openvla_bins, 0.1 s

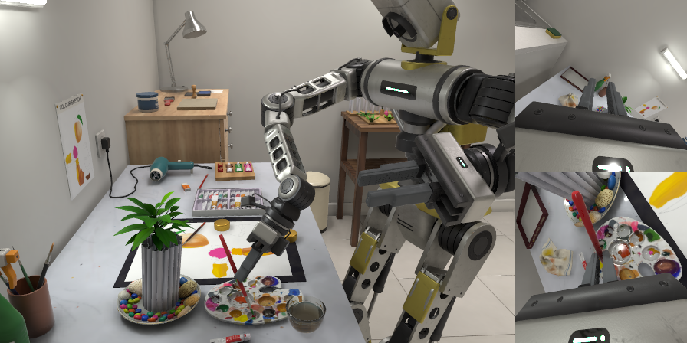R -33 217 861, -55 83 1, 23 14 96, 8. L 140 20 497, -99 14 -9, -16 -74 66, 22. Base. Camera 572, 0 -94 -34

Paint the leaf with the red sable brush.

128 129 128 128 128 128 1 128 128 128 128 128 128 51 128 128 128
